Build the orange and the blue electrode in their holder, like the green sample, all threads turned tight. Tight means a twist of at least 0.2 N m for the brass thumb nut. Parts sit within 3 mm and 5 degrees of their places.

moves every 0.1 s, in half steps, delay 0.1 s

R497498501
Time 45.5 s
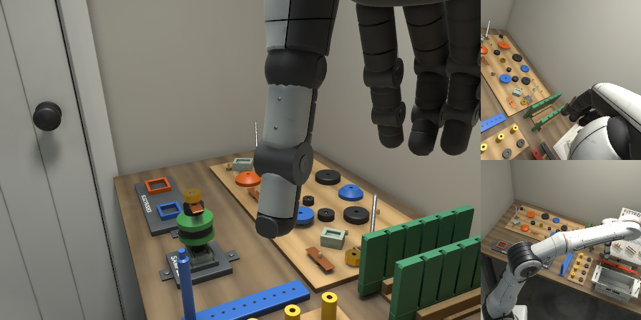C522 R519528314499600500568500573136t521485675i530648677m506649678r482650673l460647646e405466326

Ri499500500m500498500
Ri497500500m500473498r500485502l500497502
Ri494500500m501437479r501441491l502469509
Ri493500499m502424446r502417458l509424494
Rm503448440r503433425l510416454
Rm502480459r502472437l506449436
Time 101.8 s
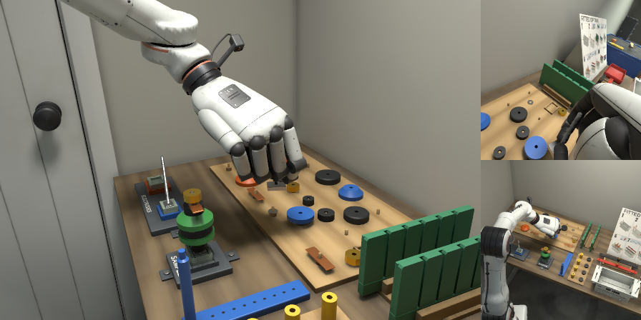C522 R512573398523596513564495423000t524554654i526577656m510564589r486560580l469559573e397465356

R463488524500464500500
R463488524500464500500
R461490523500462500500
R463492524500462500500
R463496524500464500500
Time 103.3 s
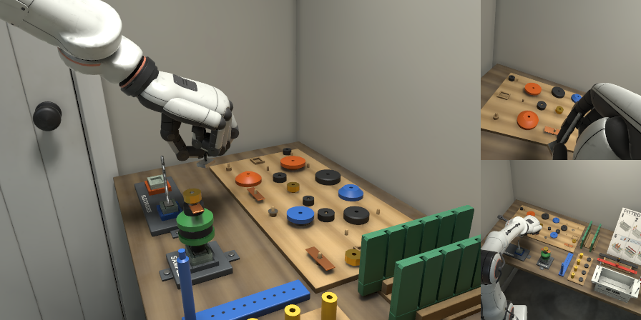C522 R480570420502597525598493519000t525554654i527576656m510564589r485561579l469560572e375460339

R476500518499474502500
R475500520502474501500
R472498520502474501500
R472498520501474503500
R470498524501470503500
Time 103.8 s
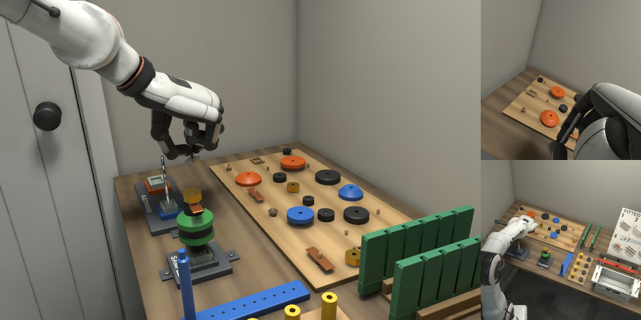C522 R473570425496597524590493543000t525554654i527576656m510564589r485561579l468560572e374460339

R465498527502466501500
R463496531502464501500
R461496530502462501500
R463500528501462503500
R464504529501462503500
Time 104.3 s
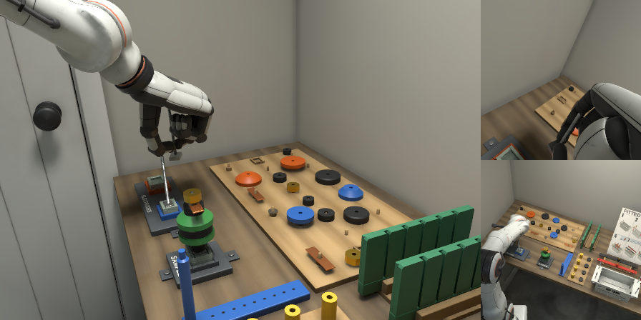C522 R463570432489597520572494569000t525554654i527576656m510564589r485561579l468560572e376460340

R472516525501462503500
R480530516501462503500
R489536510502472501500
R497530505503488502500
R498520499
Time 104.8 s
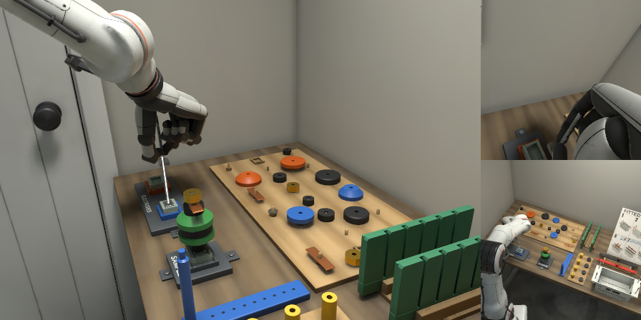C522 R457576437484598515546495588000t525554654i527576656m510564589r485561579l468560572e384461346

R499508497
R498500499
hold
hold
R492504505495500504500
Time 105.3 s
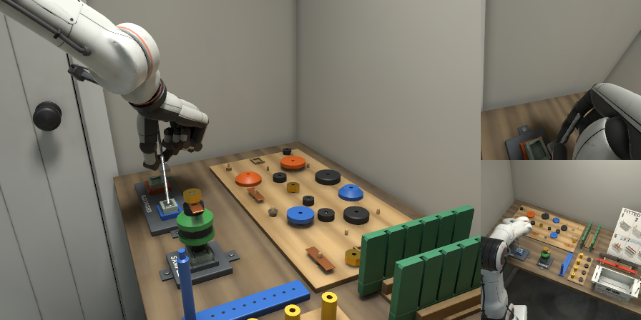C522 R456578437482597516545494589000t525554654i527576656m510564589r485561579l468560572e387461347

R484512513489500510500
R479516517485500512500
R478516519485500512500
R484516513489500510500
R491514506494500506500
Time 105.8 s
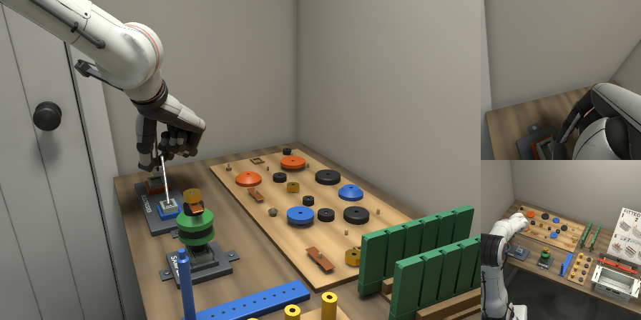C522 R453581440476597507545505589000t525554654i527576656m510564589r485561579l468560572e390462351

R497508501
hold
hold
hold
hold
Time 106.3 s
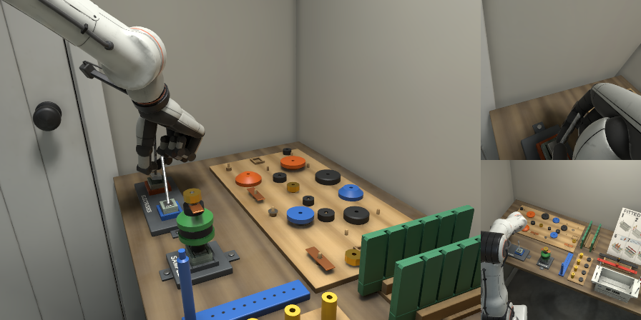C522 R451584441472596503545510589000t525554654i527576656m510564589r485561579l468560572e392463353

hold
R501498498
hold
Rt500503499
hold
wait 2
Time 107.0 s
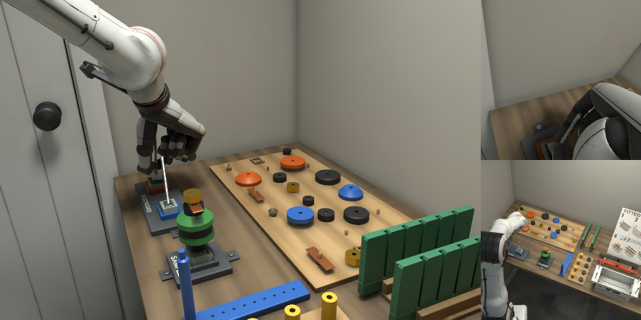C522 R451584441472596503545510589000t525554654i527576656m510564589r485561579l468560572e392463353

R498502499
R498506499
hold
hold
R500498500502500497500
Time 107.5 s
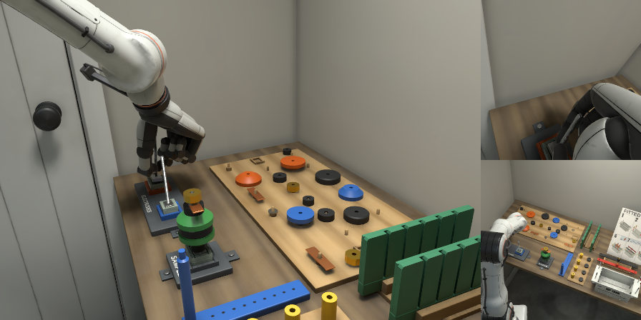C522 R451585441472596503545510589000t525554654i527576656m510564589r485561579l468560572e392463353

R502500501506500494500
R499502497512500493500
R495502492515500491500
R495502492515500491500
R497504493513500492500
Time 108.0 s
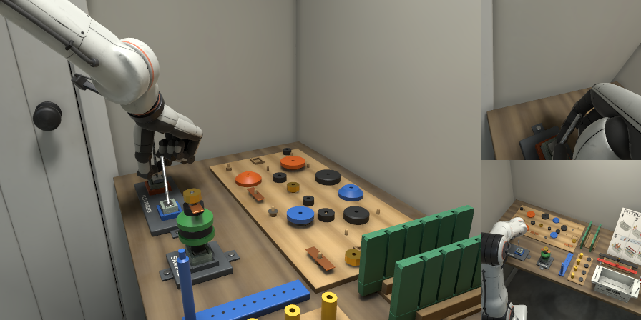C522 R451586441477597510545501589000t525554654i527576656m510564589r485561579l468560572e390462351

R499506494
R498504496
hold
hold
R498502499
R498508499
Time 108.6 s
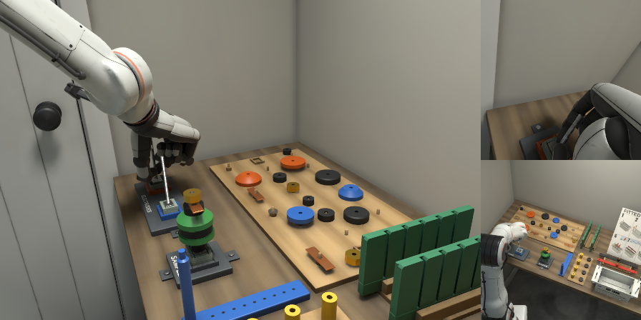C522 R451587441481597516545494589000t525554654i527576656m510564589r485561579l468560572e389462350

R499514497
R499520497
R498522499
R498520499
R498524499
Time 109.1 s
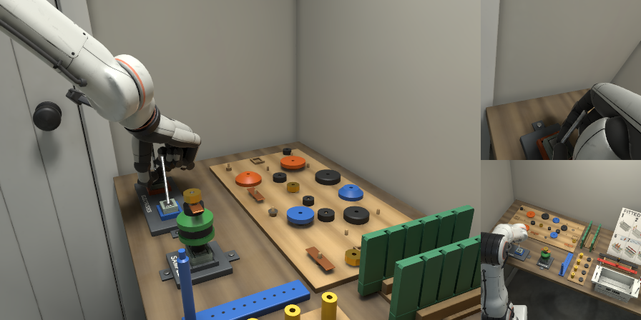C522 R451589441481597516545494589000t525554653i527576655m510564589r485561579l468560572e391462351

R498530499
R498534499
R498534499
R497534498
hold
hold
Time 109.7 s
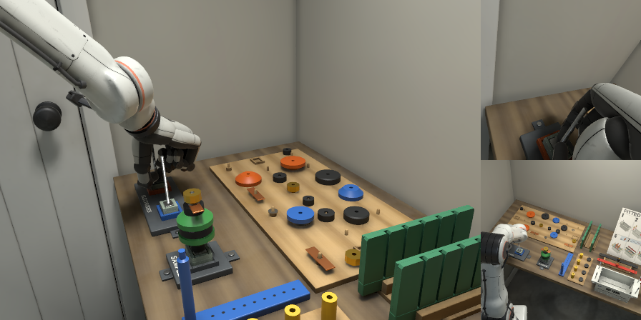C522 R451590441481597516546494589000t526554651i527576654m510564589r485561579l468560572e392462352

R497524498t500502501i500498500
R497516498t500500501i500499500
R498506499t500499500i500501500
R498498499t500498500i500502500
R498496499t500497500i500502500
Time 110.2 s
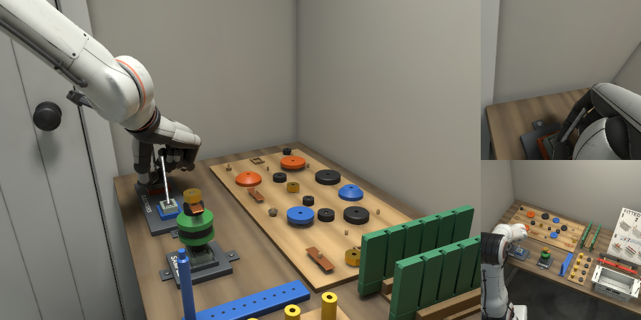C522 R451590441481597515545495589000t526554650i527577654m510564589r485561579l468560572e391463352

R498496499t500497500i500502500
Ri500502500
Rt500499501i499504501m500499503r500499502l500499502
Rt500499503i499505502m500499508r500498506l501497504
Rt499498503m499499508r500498505l501497508
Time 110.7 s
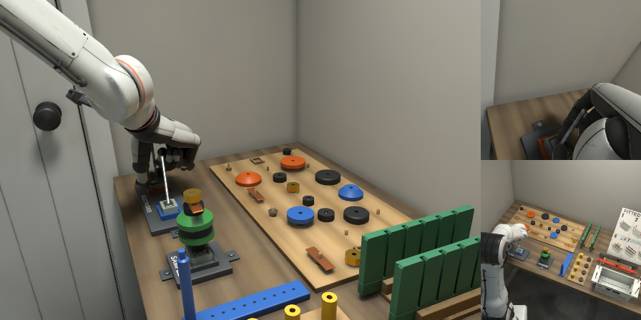C522 R451590441481597516545495589001t526550651i526582655m510563591r485560581l468559574e391462351

R499494497t499496503i499504501m499500509r500498509l501499504
R499478497t499492502i499505500m500499508l501500502
R503460499m500498505r500499506l501500502
R515442503499502497500t500497500m500500503
R533438505498504496500i500501500m500500502r500500503l500500502
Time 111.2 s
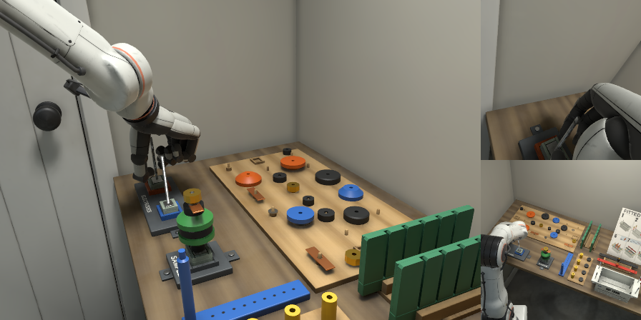C522 R451584441481597516545494589011t524543654i525589656m509561604r486557592l469557580e389462350

R562458507497506498500l500500502
R591486511497506498500l500500502
R606504514495508497500
R605512518496508495500l501499501
R603512529497508493500l501499501
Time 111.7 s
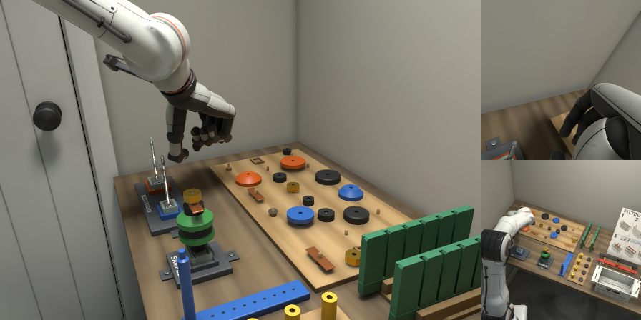C522 R473577444484598513550497586011t525543654i525590656m509561605r486557594l469557583e395463353

R597512542497508493500l501499501
R590508556495508492500
R584506565495508492500
R581506570497510493500
R581506570498510492500
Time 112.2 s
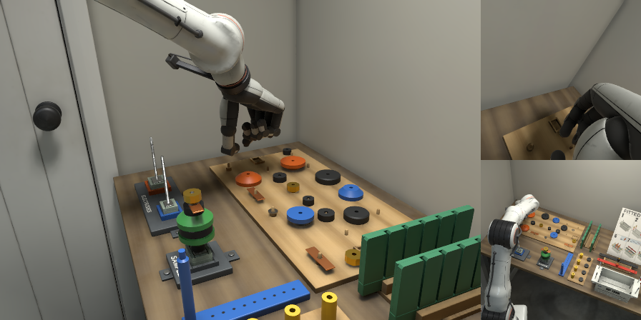C522 R499580458488599509556499583011t525543654i525590656m509561605r486557594l470555584e413473366

R579504569498508492500
R573504564498508492500
R565506557500508493500
R557506552500506493500
R550506544499504494500
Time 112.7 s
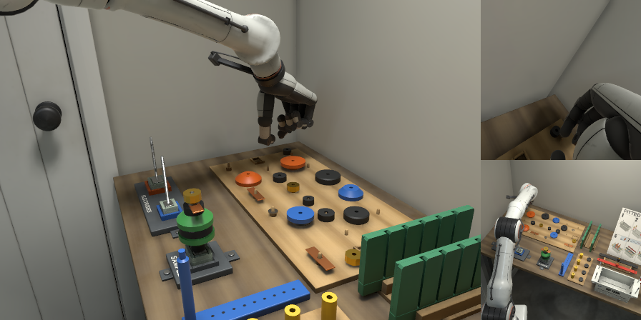C522 R519583475493600506562500578011t525543654i525590656m509561605r486557594l470555584e427489379

R537506534501504496500
R525512524
R515514514
R506510506
hold
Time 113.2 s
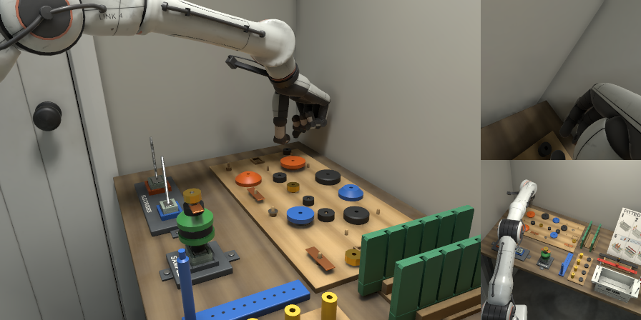C522 R527585482495600505564499577011t525543654i525590656m509561605r486557594l470555584e434502386

hold
hold
R493512503
R488524507
R488532507
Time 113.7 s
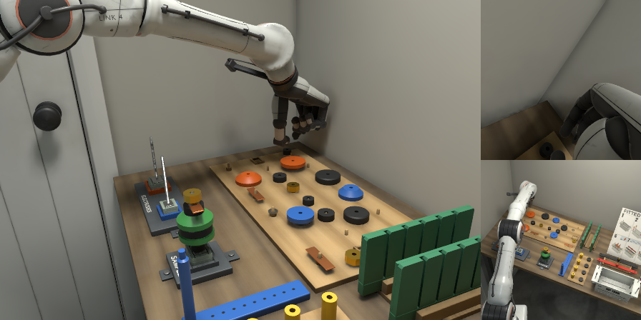C522 R527588482495600506564498577011t525543654i525590656m509561605r486557594l470555584e434502386

R492530505
R494524501
R498516499499500497500
R498508499
R498502499500500500500
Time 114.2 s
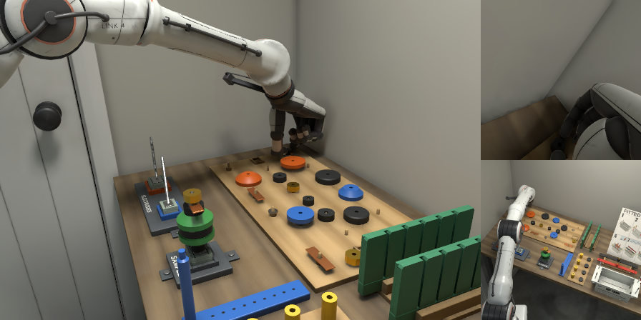C522 R526594483496600506564498577011t525543654i525590656m509561605r486557594l470555584e434503387

hold
hold
Rt500503500i500498500
R498498496t500505500i500495500
hold
Rt500503500i501495500
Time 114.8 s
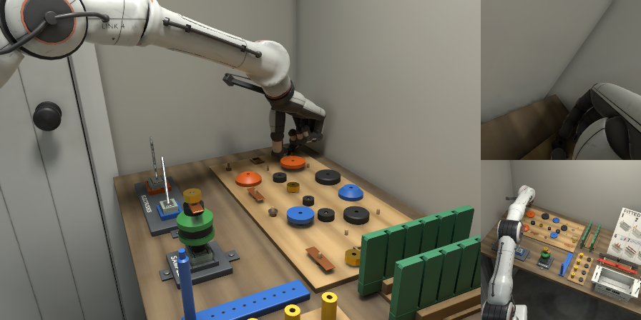C522 R526595483496600505564498577006t525546654i525587657m509561605r486557594l470555584e434503387

Rt500499499i500499499r500500499
Rt500501498i500497498m500501497r500501497l500500498
Rt501504498i501496497m500499495r500500496l501501496
R498498499i501496498m500500495r500500496
Rt501506499i501496499m500500495r500500496l501501496
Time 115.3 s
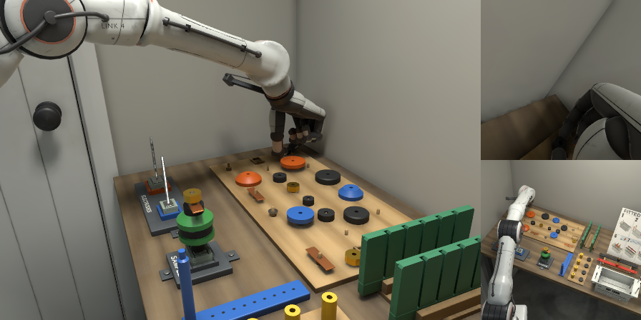C522 R526595483496600505564498577005t525547654i526585655m509561601r486557591l470556581e434503387

Rm500500495r500500496l501501497
Ri500495499m500500496r500501496l501501497
Rm500500496r500501496l500501497
Rt500505498i501494498m500500496r500501496l500501497
Rm500500496r500501496l500501497
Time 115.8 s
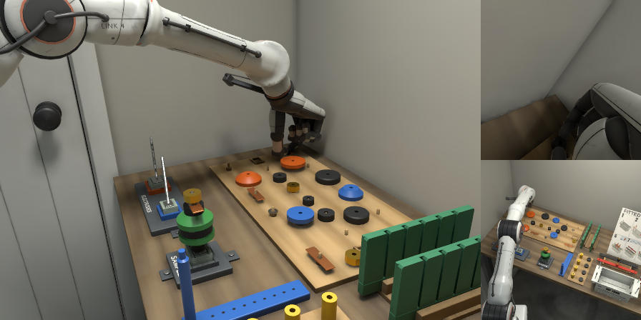C522 R526595483496600505564498577004t525548654i525585656m509562594r486558584l470558576e434503387

hold
Rm500502498r499501497l500501498
hold
Rm500502498r499502498
R498490499
R498482499
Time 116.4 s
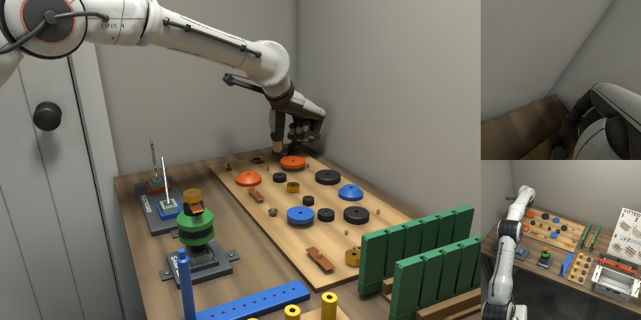C522 R526595483496600505564498577005t524548654i526585656m509564589r485560580l469559572e434503387

R498470499
R496464495
R487454484500496500500
R475454469500492500500
R458456451500484500500
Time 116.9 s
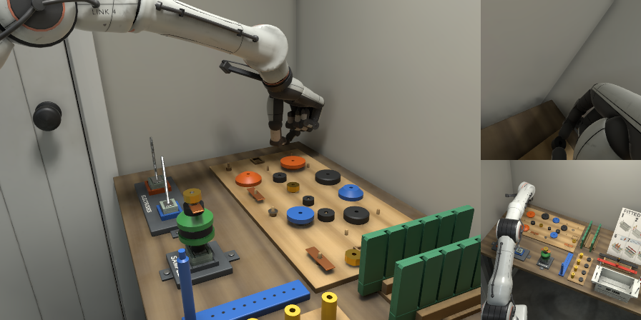C522 R524586481496600506562498578005t524548654i526585656m509564589r485560580l469559572e432499385

R445464435500478500500
R438468426499476502500
R436470422499474502500
R435472424498472503500
R435472424498472503500
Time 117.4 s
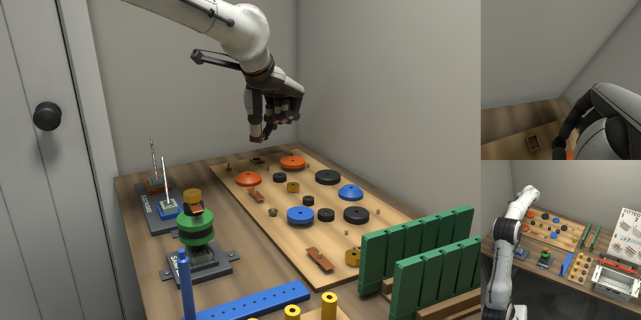C522 R509577463497600505545497589005t524548654i526585656m509564589r485560580l469559572e422481373

R433470423498472503500
R435468424498474503500
R433468423498474503500
R433470423498472503500
R435470424497472505500
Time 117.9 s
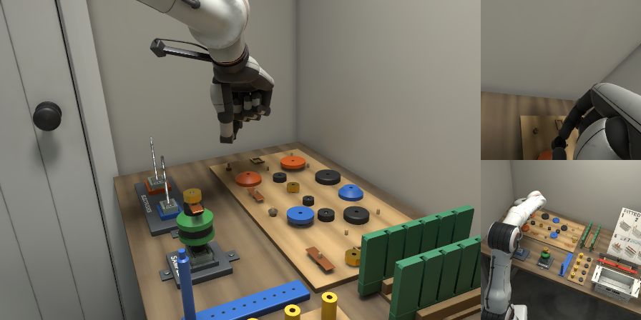C522 R491569443496600504522496598005t524548654i526585656m509564589r485560579l469559572e409469359

R435470424497472505500
R439472429496474502500
R442474431496476502500
R447476439497478505500
R454478446497482505500
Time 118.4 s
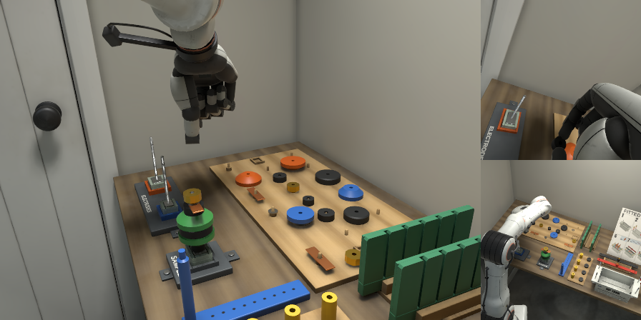C522 R474561424496600503498497600005t524548654i526585656m509564589r485560579l469559572e396463349

R462484456497484505500t502506498r500501500
R467488462498486503500
R480500475
R488510485
R494508491
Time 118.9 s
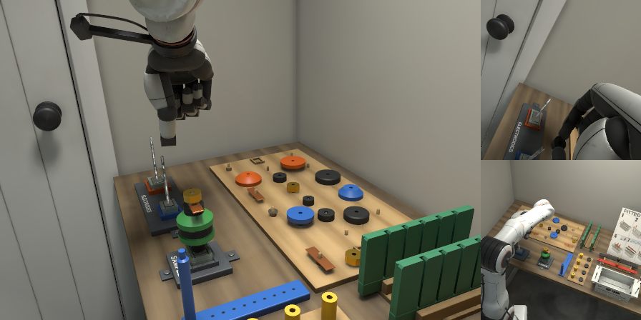C522 R466559414494600502487497599005t525548654i526585656m509564589r486561580l469560572e388461345

R498502496
R498500499497500501500
R500500500
hold
R498500499
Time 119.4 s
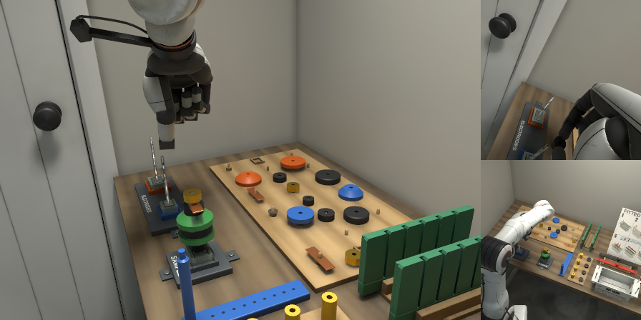C522 R465560414494600500487499599005t525548654i526585656m509564589r486561580l469560572e389461345

R491510499498500499500
R486520500497500498500
R486520500
R493514500498500499500
hold
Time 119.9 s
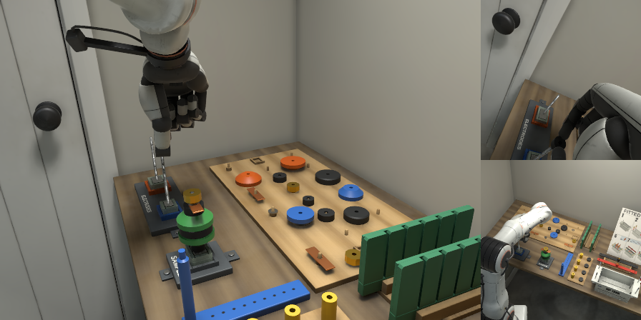C522 R463563414494600498487501599005t525548654i526585656m509564589r486561580l469560572e388461345

hold
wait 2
R498502499
R498504499
R500504500
R500502500
